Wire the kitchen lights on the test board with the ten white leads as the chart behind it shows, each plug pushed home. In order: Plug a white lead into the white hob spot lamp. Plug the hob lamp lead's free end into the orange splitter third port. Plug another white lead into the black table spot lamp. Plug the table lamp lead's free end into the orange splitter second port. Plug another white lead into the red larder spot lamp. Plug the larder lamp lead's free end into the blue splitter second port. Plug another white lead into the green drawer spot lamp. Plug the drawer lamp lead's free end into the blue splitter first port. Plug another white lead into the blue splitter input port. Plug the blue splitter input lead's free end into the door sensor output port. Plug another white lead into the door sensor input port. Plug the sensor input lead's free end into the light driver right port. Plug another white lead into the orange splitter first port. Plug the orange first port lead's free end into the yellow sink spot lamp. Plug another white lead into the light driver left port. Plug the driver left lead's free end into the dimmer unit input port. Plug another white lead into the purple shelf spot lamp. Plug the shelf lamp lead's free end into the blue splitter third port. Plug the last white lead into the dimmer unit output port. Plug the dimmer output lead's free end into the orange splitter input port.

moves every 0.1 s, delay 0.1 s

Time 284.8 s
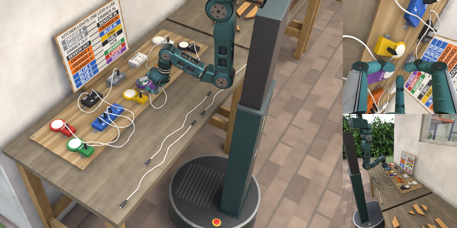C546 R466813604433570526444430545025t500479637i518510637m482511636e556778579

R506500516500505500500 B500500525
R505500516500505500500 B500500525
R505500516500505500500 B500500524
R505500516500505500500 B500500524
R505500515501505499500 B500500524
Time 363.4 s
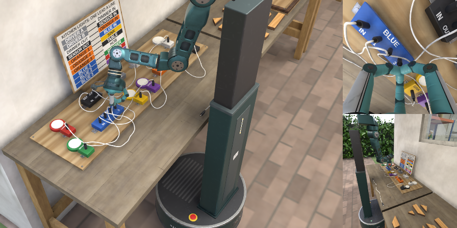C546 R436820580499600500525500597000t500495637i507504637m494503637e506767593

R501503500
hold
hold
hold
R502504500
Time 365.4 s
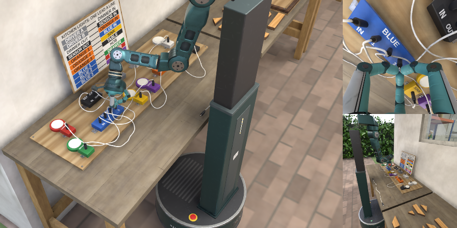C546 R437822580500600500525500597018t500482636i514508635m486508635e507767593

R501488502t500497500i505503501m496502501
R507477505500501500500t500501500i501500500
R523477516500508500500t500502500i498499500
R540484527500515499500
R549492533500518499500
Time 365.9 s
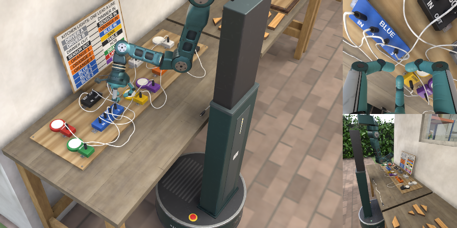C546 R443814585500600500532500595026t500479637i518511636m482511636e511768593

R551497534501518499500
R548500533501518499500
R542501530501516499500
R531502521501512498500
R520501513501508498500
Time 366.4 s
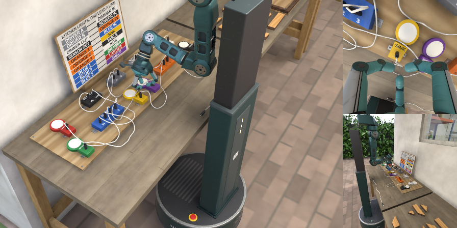C546 R468812602501600500560500580025t500479637i518510636m482511636e535769588

R509501507
R502501503501501500500
hold
hold
B499500500
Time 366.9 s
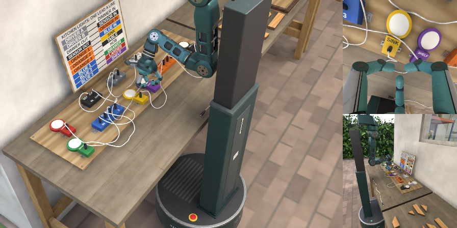C546 R472813605501600501564498577025t500479637i518510636m482511636e538768585

B491500500
B480500500
B475500500
B482500500
hold
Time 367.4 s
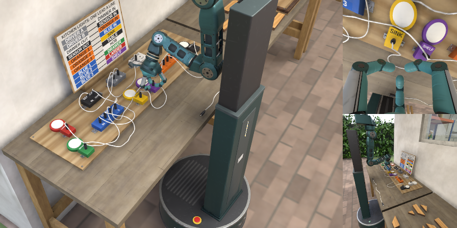C546 R479812599501600501564498576025t500479637i518510636m482511636e545768580

hold
hold
hold
hold
hold
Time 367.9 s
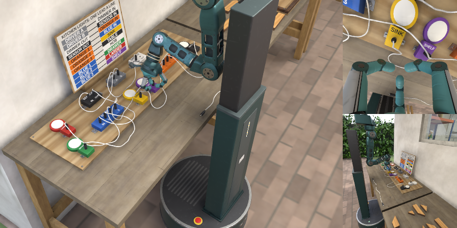C546 R478813600502600501564498577025t500479637i518510636m482511636e545768580

hold
R500500500
hold
hold
R508500511500506500500
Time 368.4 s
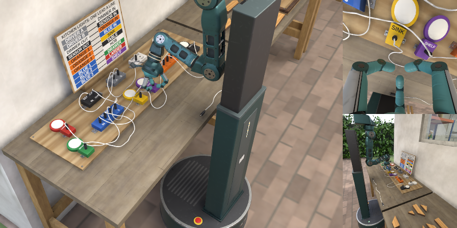C546 R478813600502600501564498577025t500479637i518510636m482511636e545768580

R518499522500513500500
R527500533500521500500
R532500543500526500500
R534500548500528500500
R535501548501528499500
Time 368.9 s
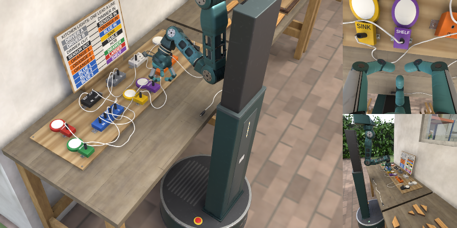C546 R491812616501600499586500551025t500479637i518510636m482511636e545768574

R538501546501528499500
R541500543501529499500
R545500538501529499500
R549500533501528499500
R552500530501528499500
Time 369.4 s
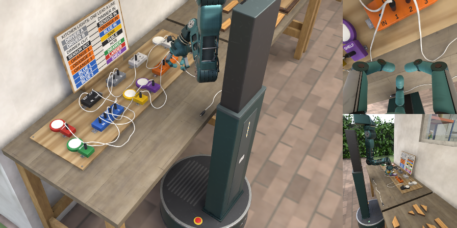C546 R513813639500600499600500499025t500479637i518510636m482511636e536768575

R553500527500528499500
R554500525500528499500
R554500525501529499500
R555500525501529499500
R555500525500529499500
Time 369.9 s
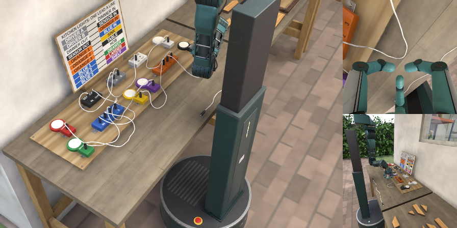C546 R542813653499600499586500448025t500479637i518510636m482511636e533769583

R554500525500529499500
R554500525500528498500
R555500525500528498500
R554500525500529499500
R554501526501529499500
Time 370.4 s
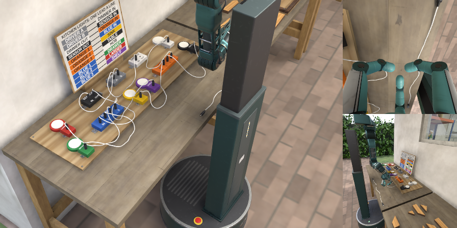C546 R575813667499600499542499409025t500479637i518510636m482511636e544768600

R553503526501528499500
R548510524500527499500
R541516522500524499500
R528516517501518499500
R515513511501511499500
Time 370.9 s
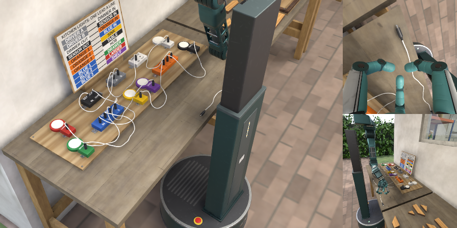C546 R597818678499600499500499400025t500479637i518510636m482511636e554764610

R506508505501505499500
R501502502501502499500
hold
hold
R503507501500499499500
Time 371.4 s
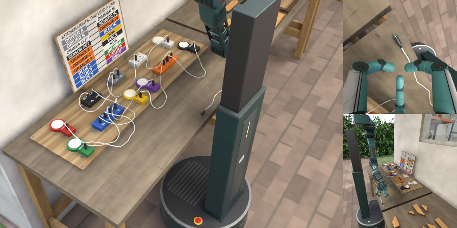C546 R600821680500600500492500400025t500479637i518510636m482511636e556762612

R507515501
R509521501500499500500
R510525501500498500500
R508525500
R505523500
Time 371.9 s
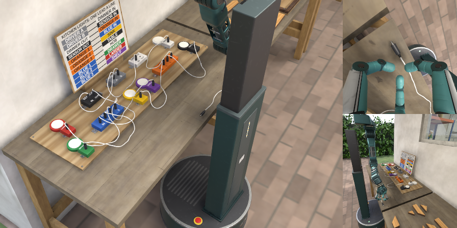C546 R604831681500600499495499400025t500479637i518510636m482511636e559761615

R503516501
R501510500
R500504500
hold
hold
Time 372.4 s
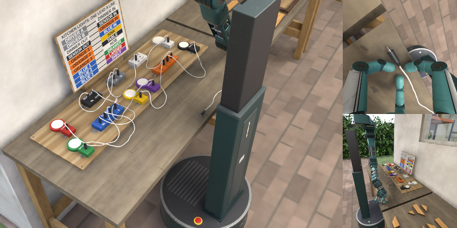C546 R605837681501600500495500400025t500479637i518510636m482511636e562759617

R500501500500499500500t500505500i496498500m504498500
hold
Ri496498500m504498500
Rt500504500i496497500m504498500
Rt500504500i496498500m504498500
Rt500504500i496497500m504498500
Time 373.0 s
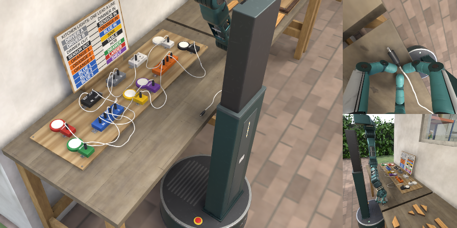C546 R605838681501600500496500400014t500485637i513508637m486508636e562759617

Rt500505500i496497500m504497500
Rt500505500i496497500m504497500
Rt500505500i495497500m504497500
Rt500505499i495497499m505497499
Rt500506499i494497499m506497499
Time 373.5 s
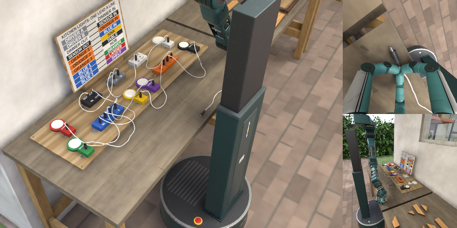C546 R605838681501600500496500400003t500491638i509505638m491505638e562759617

Rt500502498i497499498m502499498
R500497500t500512491i485491487m515491487
R499493500t500521481i474485471m525485472
R498486500t500526474i469482459m531482460
R497482500
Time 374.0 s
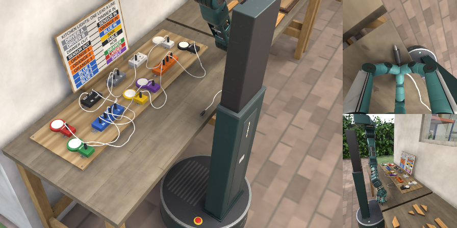C546 R605836681501600500496500400000t500494637i507504638m492504638e562759617

R495481500t500524476i470483461m530483461
R495484499t500523477m530483462
R497491500
hold
hold
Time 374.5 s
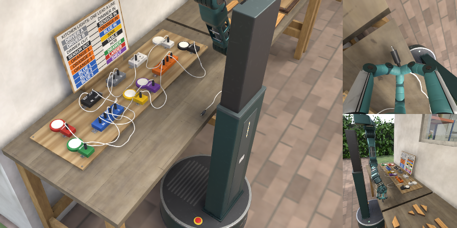C546 R603828681501600500496500400000t500495636i506504637m493504637e559761614

R500500500
Rt500521480i472484467m528484467
Rt500518484i475486473m524486473
R500498500t500515488i479488479m521488479
R499488500499494501500t500512491i483490484m517490484
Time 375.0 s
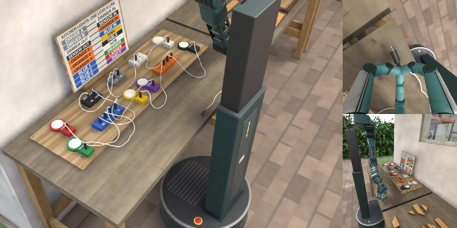C546 R603828681500600500496500400000t500495636i506504637m493504638e559761614

R497474501497487501500
R491459501495479501500
R482450501493472501500t500513489i481489481m519489481
R467457502492469501500t500516487i478487478m522487478
R452471502491469500500t500518484i476486473m524486473
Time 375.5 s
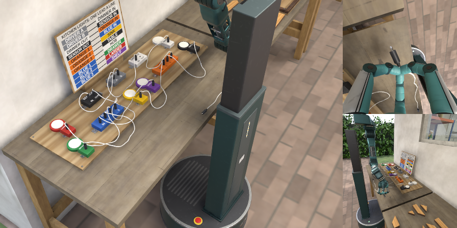C546 R599812681501600493526493404000t500494636i507504638m493504638e561759617

R443486502491469499500t500520481i474485469m526485469
R438496502492468498500t500522479i472484465m528484465
R437500502493469497500t500524477i470483461m530483461
R437500502494470496500
R438501501496470495500t500523478i471483463m529483463
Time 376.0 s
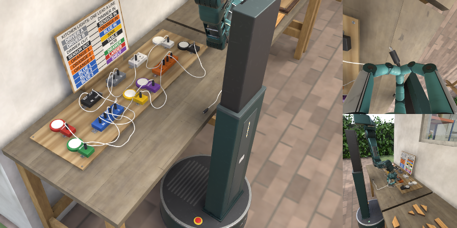C546 R569804682513598482574479436000t500495636i506504637m493504638e550760622

R438501501498471495500t500520482i473485469m526485469
R438500500500472494500t500519483i475485471m525485471
R438500500502472494500t500516487i478487478m522487478
R439500500503472494500t500517486i477487476m523487476
R439500500502471494500t500519483i475485471m525485471
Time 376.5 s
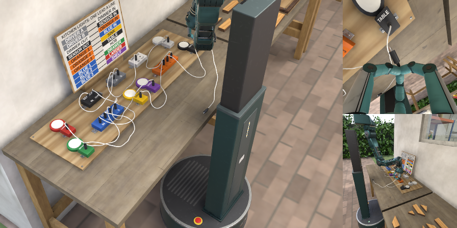C546 R536804683533594492593467484000t500495636i506504638m493504638e534762621

R439500501502470493500t500521480i473484467m527484467
R439501501502470492500t500523478i471483463m529483463
R439501500501470491500t500524477i470483461m530483461
R440501500501470491500
R441504500500469490500
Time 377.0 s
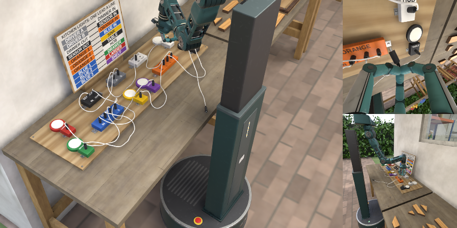C546 R503804684544588517581452534000t500495636i506504637m493504638e518760621

R444508499499469489500
R451517498498471489500
R461526496496474489500
R475525496497481492500
R487519497499488496500
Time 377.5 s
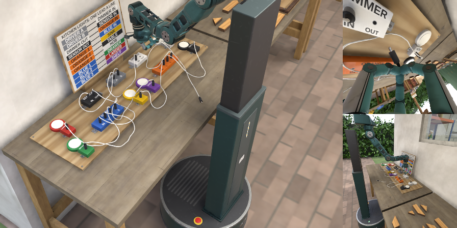C546 R474811684546579541540441570000t500495636i506504637m493504638e500752624

R496511498500494499500
Rt500521480i472484466m528484466
Rt500519484i475485472m525486472
R500500500t500516487i478487478m521488478
Rt500512491i482490484m518490484
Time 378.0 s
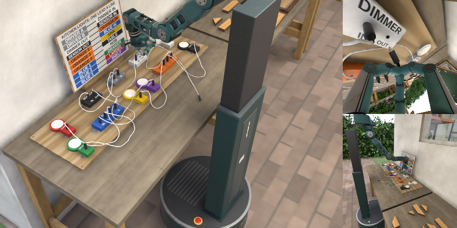C546 R471816683544577545529440574000t500495636i506504638m493504638e497751624

hold
hold
Rm518490483
hold
R498501500
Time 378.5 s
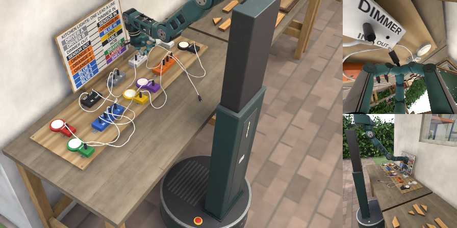C546 R471816683544578545529440575000t500494637i506504638m493504638e497751624

R493503500501500499500
R489504500501500498500
R487504500501500498500
R491504500
R499504500
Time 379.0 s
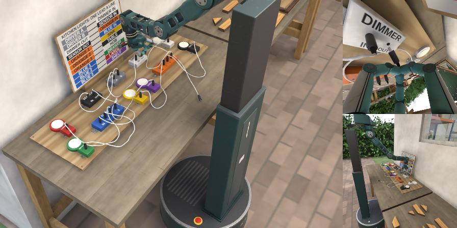C546 R467818683546576546528438574000t500494637i506504638m493504638e492747626

R505505501500500500500
R506505502
R503504502500500501500
R500502501499500502500
R498501501498499503500
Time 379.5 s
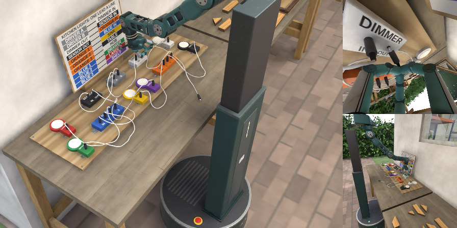C546 R468820684546576546528438573000t500494637i506504638m493504638e492746627

Rt500515488i479488479m521488479
R499501500500500500500t500517485i476486475m523487475
R499501499t500519482i474485470m526485470
Rt500521480i472484466m528484466
Rt500523477i470483462m529483462
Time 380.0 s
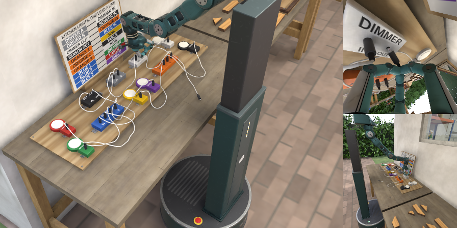C546 R468820684544577545529440574000t500495636i506504638m493504638e493746627

Rt500524476i470482460m530483460
hold
hold
hold
hold
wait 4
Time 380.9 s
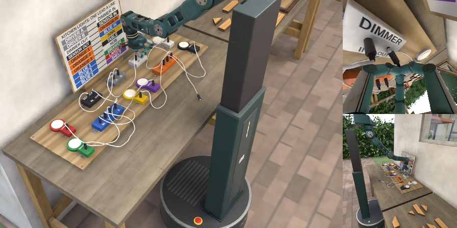C546 R468820684544577545529440574000t500495636i506504638m493504638e493746627

hold
hold
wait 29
R497500499498499504500
R495500498495498509500
R495500497493497511500
